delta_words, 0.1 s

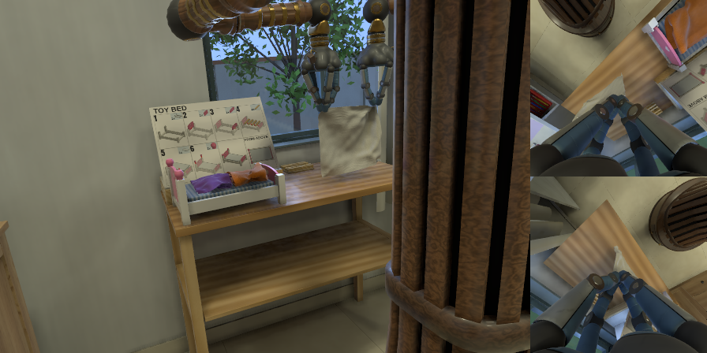R 376 97 1263, 0 100 0, -88 0 -47, 1, tips 0 -7 180, 9 1 183, 0 13 182, -12 -1 179. L 178 97 1189, 0 100 0, -92 0 -39, 0, tips 0 6 182, 9 -3 183, 0 -12 177, -10 -3 181. Base. Camera 1144, -2 26 97, 100 8 0

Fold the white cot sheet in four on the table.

R right 1 down 5 near 3 close 1t500524484i461498474m501463474r531502479 L right 1 down 4 near 3t500473483i460502474m500526482r533502475 B500500500
